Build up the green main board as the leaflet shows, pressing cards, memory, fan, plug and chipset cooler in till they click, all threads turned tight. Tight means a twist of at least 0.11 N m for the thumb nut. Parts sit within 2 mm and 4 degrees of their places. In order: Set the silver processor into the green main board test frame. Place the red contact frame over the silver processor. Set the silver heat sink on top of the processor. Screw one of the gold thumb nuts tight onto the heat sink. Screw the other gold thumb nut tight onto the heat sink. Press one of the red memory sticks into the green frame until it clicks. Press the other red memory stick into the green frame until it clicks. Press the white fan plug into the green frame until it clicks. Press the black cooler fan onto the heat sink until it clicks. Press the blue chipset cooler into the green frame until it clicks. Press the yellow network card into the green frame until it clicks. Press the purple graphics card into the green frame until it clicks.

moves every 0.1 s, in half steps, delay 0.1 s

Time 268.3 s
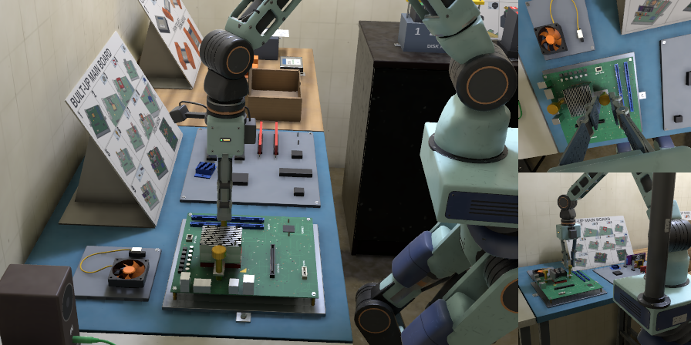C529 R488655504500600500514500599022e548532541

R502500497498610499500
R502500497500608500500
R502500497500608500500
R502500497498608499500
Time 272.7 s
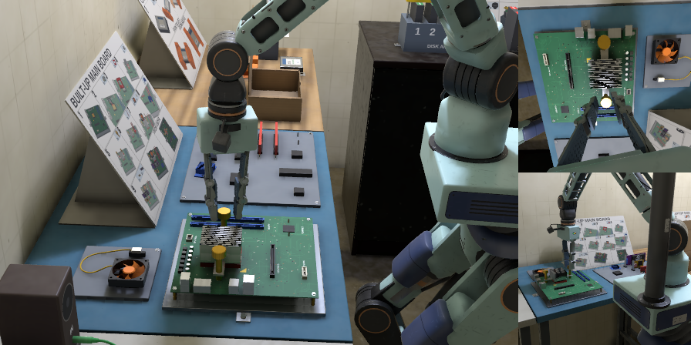C529 R489655504500600500405500470030e559532508

R498500499500394500500e493496524
R500500500499394502500
R500500500499394502500
R499498502500394500500
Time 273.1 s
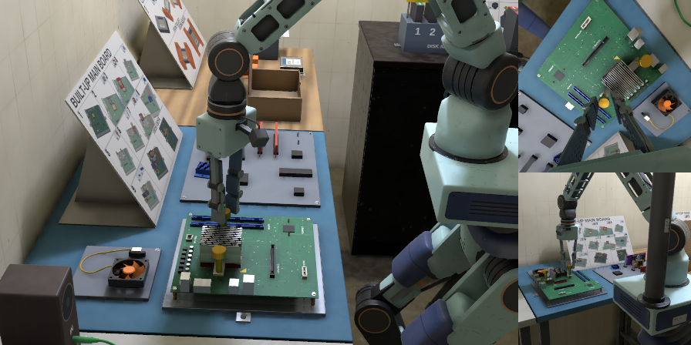C529 R489655504500600500454500411031e557530514

R499500502502394501500
R500500500502394501500
R500500500500392500500
R498498499500392500500
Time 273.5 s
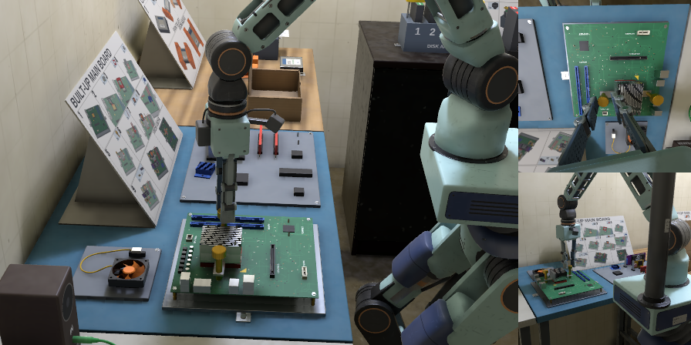C529 R489655504500600500541500409031e555529522

R500498500500392500500
R500500500500394500500
R500500500500394500500
R500500500500394500500
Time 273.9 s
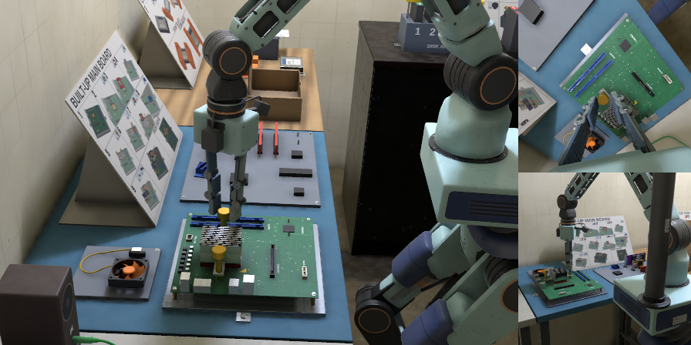C529 R489655504501600500590499457031e553529526

R502500501500394500500
R501500503500396500500
R499500502500392500500
R500500500500392500500
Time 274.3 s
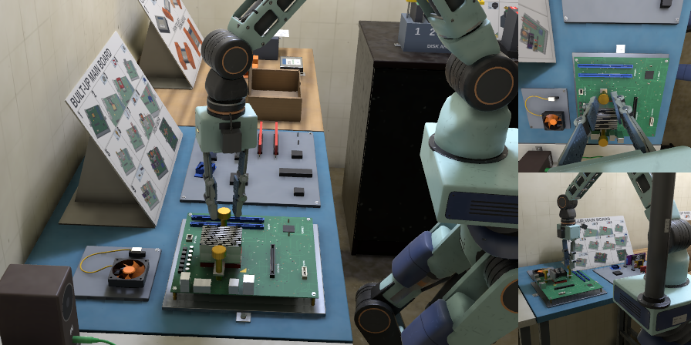C529 R489655504501600500590499544031e551530534

R500502500500392500500e494502522
R500502500500394500500
R500500500500396500500
R499500502499394502500
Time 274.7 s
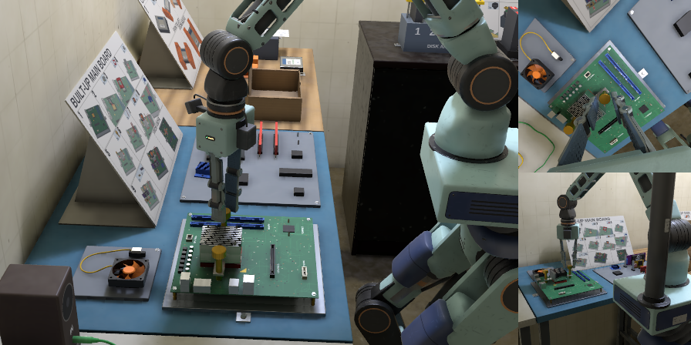C529 R489655504501600500531500595031e549531539

R502500501499396502500
R502500501500412500500
R500500500502430501500
R498500499500460500500
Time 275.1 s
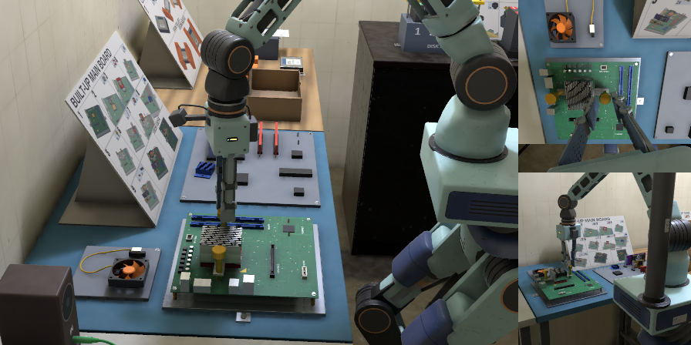C529 R489655504500600500466500594031e547533545

R500500500500486500500
hold
R500500500500500500488
hold
hold
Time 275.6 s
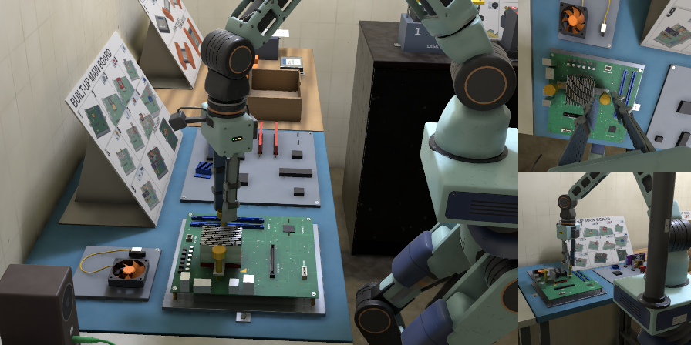C529 R489655504500600500459500591031e547533546

hold
hold
hold
hold
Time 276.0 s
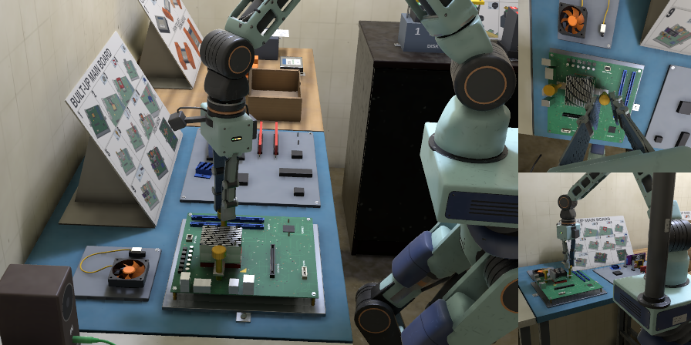C529 R488655504500600500459500591022e547533546

R501500498500500500495
hold
hold
R502500497500528500500
R502500497498558499500
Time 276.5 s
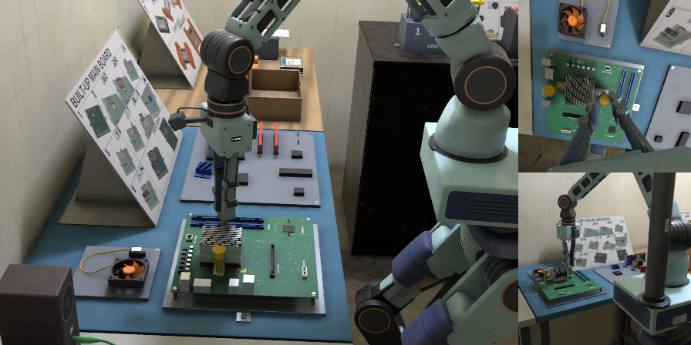C529 R488655504500600500462500592022e547533545

R502500497498582499500
R502500497498600499500
R502500497498608499500
R502500497498608499500
